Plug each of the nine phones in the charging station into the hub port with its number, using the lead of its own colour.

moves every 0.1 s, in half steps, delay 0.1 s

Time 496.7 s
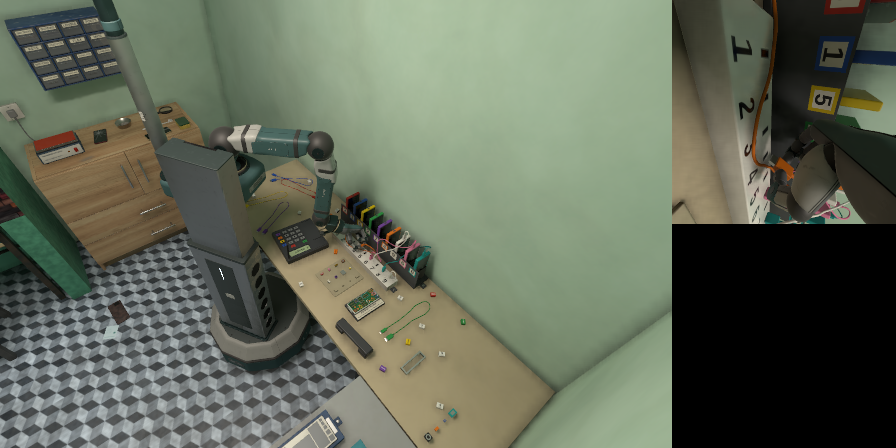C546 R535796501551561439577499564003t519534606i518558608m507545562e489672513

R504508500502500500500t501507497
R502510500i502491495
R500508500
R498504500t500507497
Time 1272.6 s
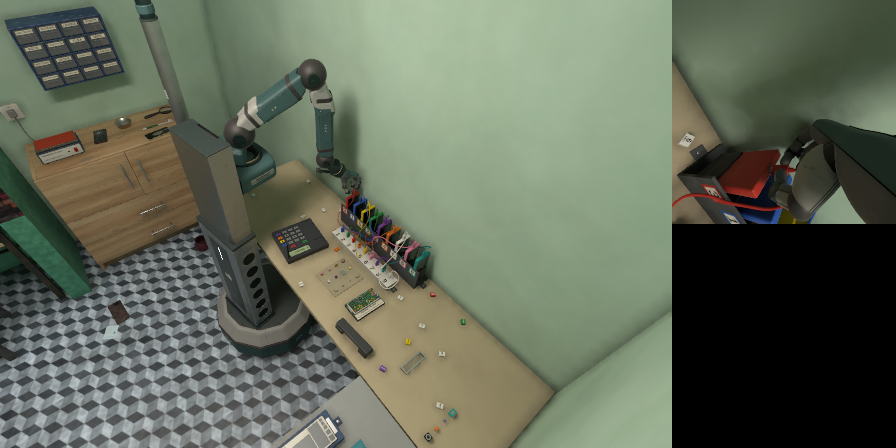C546 R525765556526590466576503565001t518535607i519558609m507545563e482627551

R496506500500500500500
R496506498502502502500
hold
hold
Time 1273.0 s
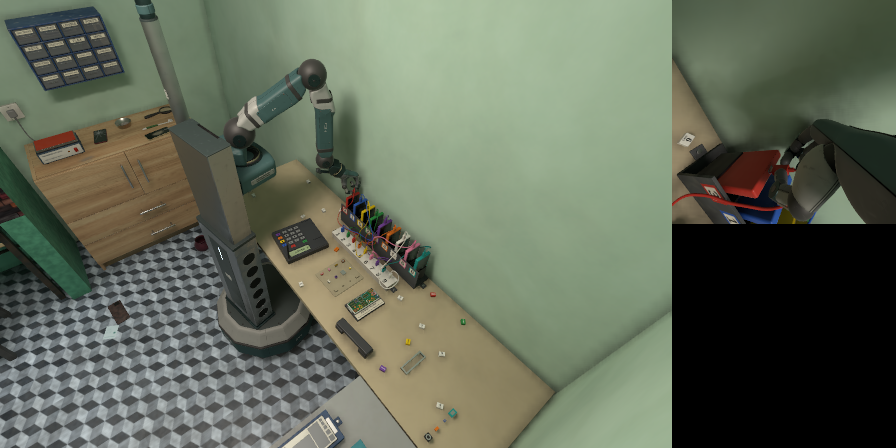C546 R525765556526590466576503565001t518535607i519558609m507545563e482627551

R496504498500500498500
R496502498501500492500
R494502499501500488500
R496502498503500488500t503525482i505476482
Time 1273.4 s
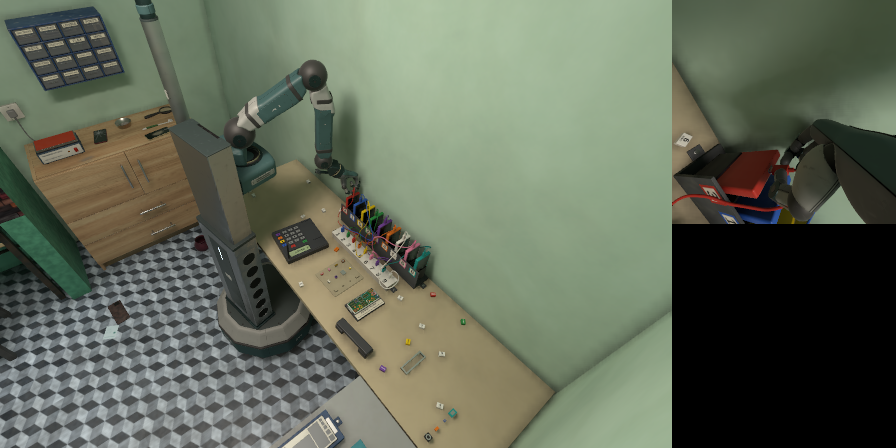C546 R525765556530589466576499565001t518535607i519558609m507545563e483628551

R496504500503502494500
R498504500504504500500
hold
R498506498502502502500
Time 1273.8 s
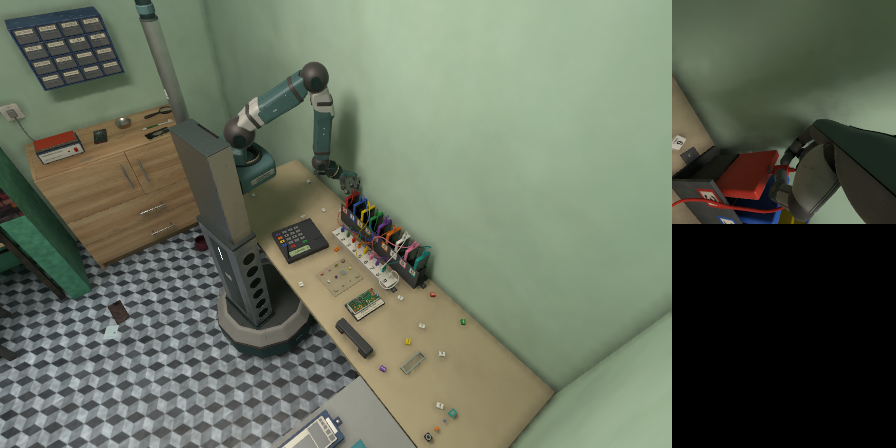C546 R525765556533589468577494564001t517535607i519558609m507545563e484630551

R498506498498500500500
R498506498496496498500
hold
R498508498500502502500
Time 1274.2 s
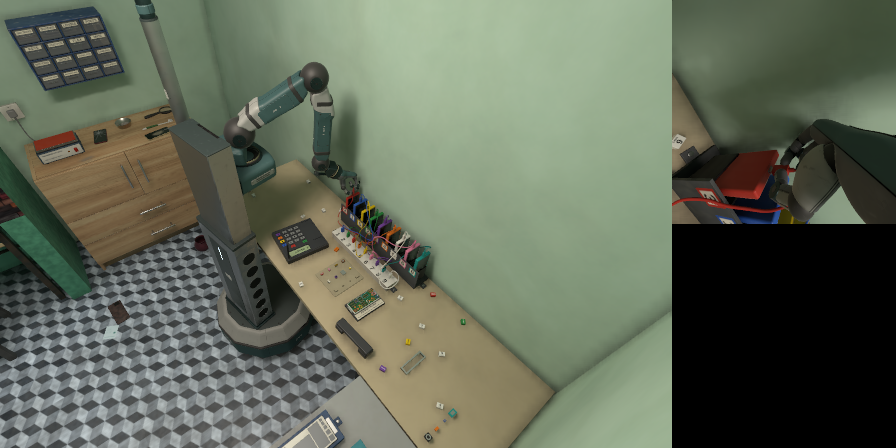C546 R525765556534588468576495565001t517536607i519558609m507545563e484630551

R498508498502502502500
hold
hold
hold
